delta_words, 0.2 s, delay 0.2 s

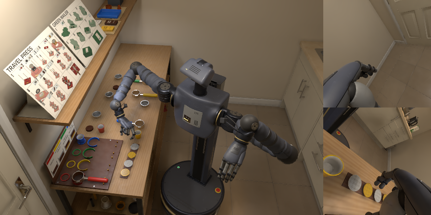R -246 1324 1216, -17 93 -33, 90 1 -45, 62, tips 15 8 124, 23 85 125, 6 85 125, -10 41 66, -22 39 60. L 274 955 687, 0 100 0, 59 0 80, 96, tips 15 12 123, 21 -106 124, 4 -106 125, -13 -107 122, -28 -104 102. Base. Camera 1440, -1 66 75, 100 1 0

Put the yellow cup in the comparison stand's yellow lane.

R right 56 down 9 away 80 tipnear 5 ccw 18 tipleft 1t500500500i500500500m500500500l500500500 L right 0 B500500500
